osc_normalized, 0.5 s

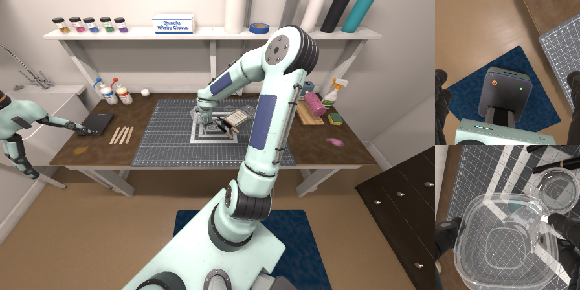R 587 -488 911, 54 -27 -80, -77 23 -59, 105, tips 0 -67 177, 15 63 178, -15 58 178. L 590 112 1118, 0 0 -100, 31 -95 0, 152, tips 0 92 177, 15 -91 178, -15 -91 178. Camera 24 -54 1507, 43 -43 -79, -71 -70 0

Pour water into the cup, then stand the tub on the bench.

[0.033, 0.034, -0.053, -0.195, 0.203, 0.002, -0.18, 0.000, 0.000, 0.000, 0.000, 0.000, 0.000, 0.000, 0.000, 0.000, 0.000, 0.000, 0.000, 0.000, 0.000, 0.000, -1.00, 0.000, 0.000, 0.000, 0.000, 0.000, 0.000, 0.000, 0.000, 0.000]
